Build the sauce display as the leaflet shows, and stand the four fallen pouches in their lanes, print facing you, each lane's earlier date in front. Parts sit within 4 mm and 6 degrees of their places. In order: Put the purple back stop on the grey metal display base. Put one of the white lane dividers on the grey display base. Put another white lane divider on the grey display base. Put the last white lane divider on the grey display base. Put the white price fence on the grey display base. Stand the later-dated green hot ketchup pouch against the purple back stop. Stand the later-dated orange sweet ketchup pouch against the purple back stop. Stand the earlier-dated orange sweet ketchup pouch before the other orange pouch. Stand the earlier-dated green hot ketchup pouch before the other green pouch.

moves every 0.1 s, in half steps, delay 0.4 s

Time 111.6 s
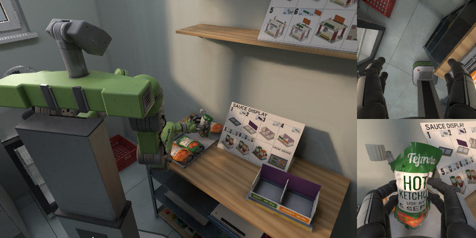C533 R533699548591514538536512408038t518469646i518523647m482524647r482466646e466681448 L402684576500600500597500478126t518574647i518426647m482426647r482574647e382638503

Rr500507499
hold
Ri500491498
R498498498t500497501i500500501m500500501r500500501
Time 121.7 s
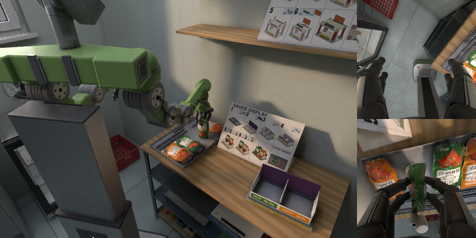C533 R527696550500600500420500440018t518485647i518520647m482518647r482482646e491637481 L402660576500600500598500478126t518574647i518426647m482426647r482574647e382614503

Ri500482492
Rt499512494m500483492
hold
Ri500482492
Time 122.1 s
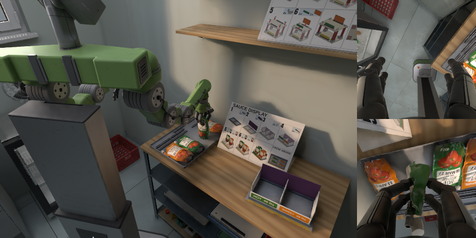C533 R528696550500600500420500440003t519493645i518511645m482510644r482489645e491637481 L403660576500600500597500478126t518574647i518426647m482426647r482574647e382614503

Rt500512494r500519492
hold
Ri500482491
Rt499513494i500481491r500518491
hold
R496494498m500483492
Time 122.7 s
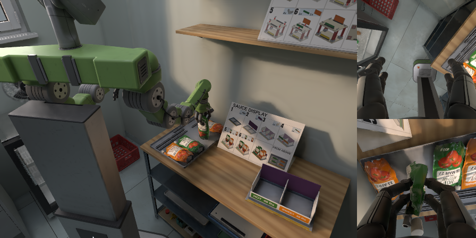C533 R528696550500600500420500440002t519493645i518511645m482509644r482491645e491637481 L403660576500600500597500478126t518574647i518426647m482426647r482574647e382614503

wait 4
R496482496r500517492
R498466496m500482492
R500450494
R505440488i500481491
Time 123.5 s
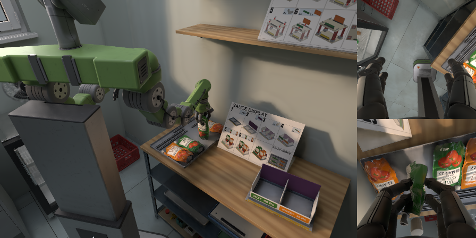C533 R527696550500600500420500440002t519493645i518511645m482509644r482492644e491637481 L403660576500600500597500478126t518574647i518426647m482426647r482574647e382614503

R516434469t500514493m500482491r500518491
R529432449500498500500
R544442428502496500500i500480491
R552454415502496498500m500482491
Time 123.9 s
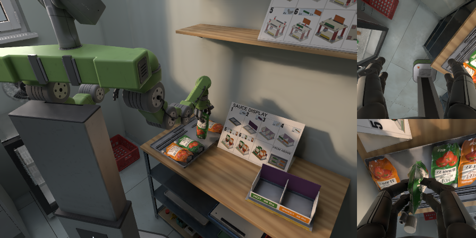C533 R528689549500600500420500440002t519493645i518510645m482509645r482492645e491636480 L403660576500600500597500478126t518574647i518426647m482426647r482574647e382614503

R557466407504494494500i500479490
R557472405506492492500
R557478405504492492500
R557480405502492492500
